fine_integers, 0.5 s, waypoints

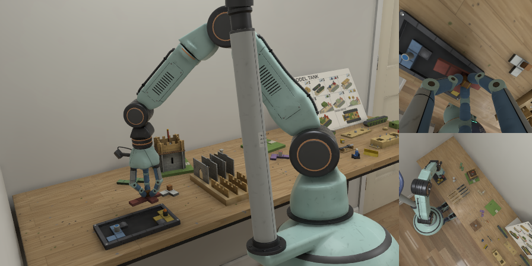R 308 338 83, 1 -1 -100, 19 -98 1, 12, tips 0 -14 146, 12 6 148, -13 6 148. Base. Camera -702 658 607, 85 -43 -31, -46 -88 -5
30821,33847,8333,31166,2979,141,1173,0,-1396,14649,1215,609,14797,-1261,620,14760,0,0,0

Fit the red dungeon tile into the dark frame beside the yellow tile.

30389,33665,7256,31288,675,118,0,0,-953,14441,-134,215,14130,204,214,14018,-2,-18,0
